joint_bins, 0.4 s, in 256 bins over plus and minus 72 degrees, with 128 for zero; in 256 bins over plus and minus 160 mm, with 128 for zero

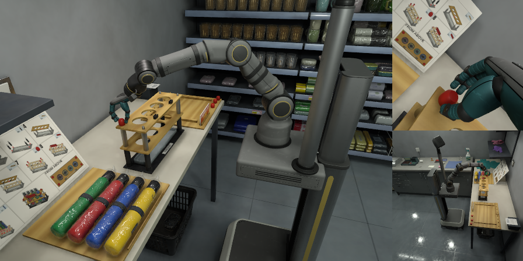R joints -18 34 12 72 -32 42 45, 605 232 1071, 4 5 -100, 100 -1 4, 27, tips 13 19 105, 18 59 105, 4 59 105. Torso joints 579. Base. Camera 75 965 1524, 27 -82 -51, -95 -30 -2

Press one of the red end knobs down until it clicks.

129 134 129 116 130 133 123 86 128 128 128 128 128 128 128 128 128 128 128 128 128
